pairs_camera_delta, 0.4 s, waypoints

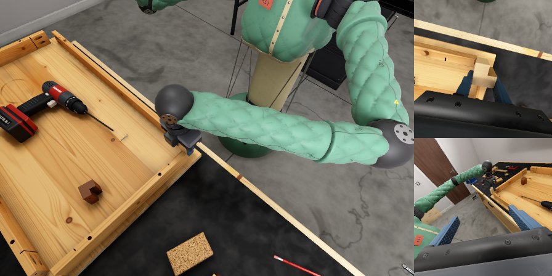R -246 -542 692, 45 89 -10, -89 44 -9, 110. L -69 25 673, 1 48 88, 74 59 -33, 41. Camera 689, 3 -52 -86

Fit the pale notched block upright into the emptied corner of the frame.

R: position x=+0 y=+0 z=+0 rotation rx=+0.0 ry=-0.1 rz=+0.0 | L: position x=-2 y=+17 z=+31 rotation rx=-0.2 ry=+0.0 rz=-0.1 grip=-40
